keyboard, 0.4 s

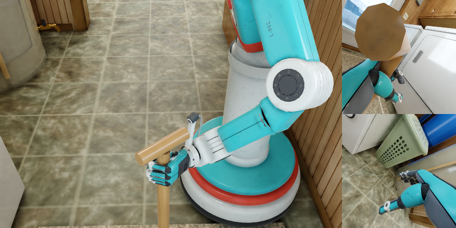R -251 405 990, 0 100 0, -100 0 -3, 63, tips 10 -8 81, 14 69 82, 3 70 83, -8 70 80, -19 69 68. L -57 461 385, -100 -5 5, 4 14 99, 2, tips -14 -5 76, 14 -13 60, 4 -21 48, -6 -19 46, -12 -19 47. Camera 986, 0 67 75, 100 0 0

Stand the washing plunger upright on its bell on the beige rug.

L> d3 f8 s18 q3
